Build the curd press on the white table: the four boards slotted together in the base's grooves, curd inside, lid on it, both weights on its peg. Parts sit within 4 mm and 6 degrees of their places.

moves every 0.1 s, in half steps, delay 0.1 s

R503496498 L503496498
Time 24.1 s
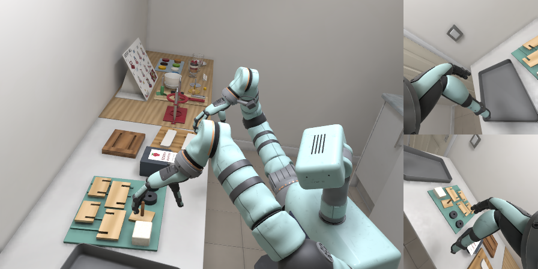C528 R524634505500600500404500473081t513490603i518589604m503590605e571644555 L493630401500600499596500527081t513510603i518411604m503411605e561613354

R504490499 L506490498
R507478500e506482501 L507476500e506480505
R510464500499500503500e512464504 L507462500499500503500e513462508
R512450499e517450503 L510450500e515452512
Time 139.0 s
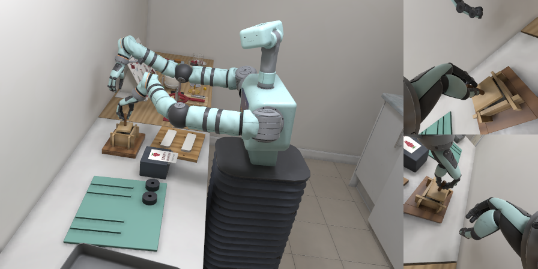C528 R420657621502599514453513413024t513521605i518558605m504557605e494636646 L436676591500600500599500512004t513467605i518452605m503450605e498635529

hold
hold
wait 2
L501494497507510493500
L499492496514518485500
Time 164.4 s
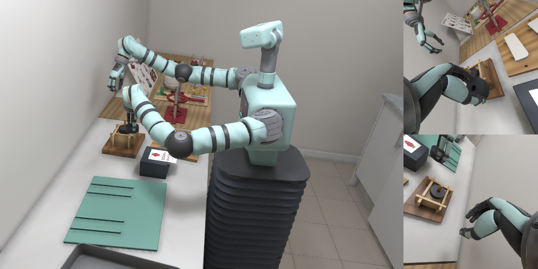C528 R419657622502599514453513413024t513521605i518558605m504557605e494636646 L446670568501600499535499406045t516487606i518429606m503429607e500639491

L460478590501484502500
L466484581501486502500
L471492571501488502500
L477498552501490502500
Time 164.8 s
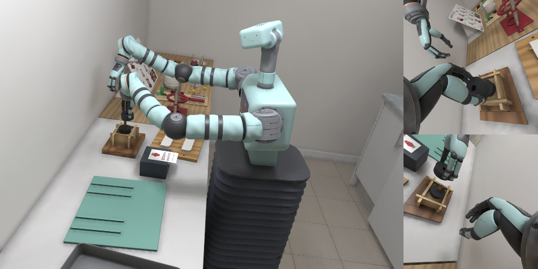C528 R419657622502599514453513413024t513521605i518558605m504557605e494636646 L438667586501600500545499411045t516487606i518429606m503429607e496634512

L486502533499492503500
L496504515
L499504503
L502502496
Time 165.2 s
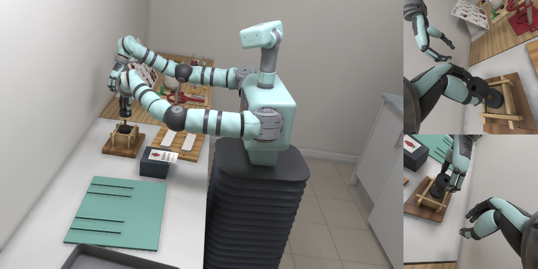C528 R420657622502599514453513413024t513521605i518558605m504557605e494636646 L436669591500600499548499412045t516487606i518429606m503429607e497634518

hold
hold
hold
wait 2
L505494494
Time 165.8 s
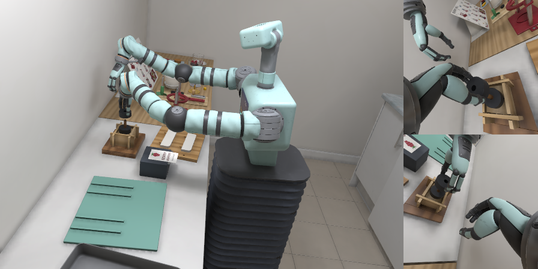C528 R420657622502599514453513413024t513521605i518558605m504557605e494636646 L436669591500600499548499412045t516487606i518429606m503429607e497634518

L507494493
hold
hold
hold
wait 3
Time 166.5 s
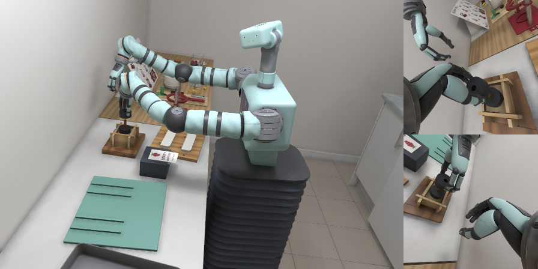C528 R420657622502599514453513413024t513521605i518558605m504557605e494636646 L436669590500600499548499412045t516487606i518429606m503429607e497634517

hold
hold
R507494496
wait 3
L504500495
L503508491
